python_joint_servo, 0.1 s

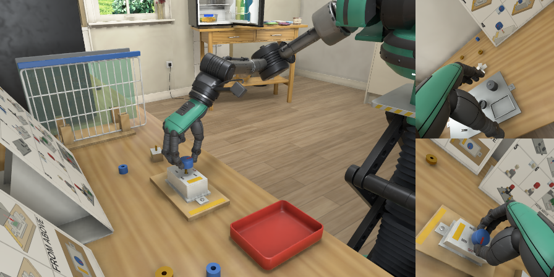R joints 30 51 -27 104 38 -68 31, 546 -290 88, -1 1 -100, 100 -1 -1, 22, tips 15 26 124, 24 64 126, 6 63 125, -10 40 59, -21 40 53. L joints 22 26 0 131 25 -106 18, 456 247 210, 0 0 -100, -100 0 0, 96, tips 15 12 123, 21 -106 124, 4 -106 125, -13 -107 122, -28 -104 102. Torso joints 254. Base. Camera 849 259 420, -51 -76 -41, -83 56 -2
right.servo_j([0.522, 0.891, -0.475, 1.819, 0.663, -1.180, 0.547])
right.gripper.move(0.022)
right.move_thumb(0.015, 0.026, 0.124)
right.move_index(0.024, 0.064, 0.126)
right.move_middle(0.006, 0.063, 0.125)
right.move_ring(-0.010, 0.040, 0.059)
right.move_little(-0.021, 0.040, 0.053)
left.servo_j([0.378, 0.453, -0.006, 2.292, 0.436, -1.842, 0.310])
left.gripper.move(0.096)
left.move_thumb(0.015, 0.012, 0.123)
left.move_index(0.021, -0.106, 0.124)
left.move_middle(0.004, -0.106, 0.125)
left.move_ring(-0.013, -0.107, 0.122)
left.move_little(-0.028, -0.104, 0.102)
torso.move(0.254)
base.move(0.000, 0.000, 0.000)

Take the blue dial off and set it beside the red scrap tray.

right.gripper.move(0.008)
right.move_thumb(0.018, 0.051, 0.116)
right.move_index(0.021, 0.050, 0.121)
right.move_middle(0.006, 0.051, 0.120)
right.move_ring(-0.010, 0.041, 0.057)
right.move_little(-0.021, 0.041, 0.052)
left.servo_j([0.378, 0.453, -0.005, 2.293, 0.436, -1.842, 0.310])
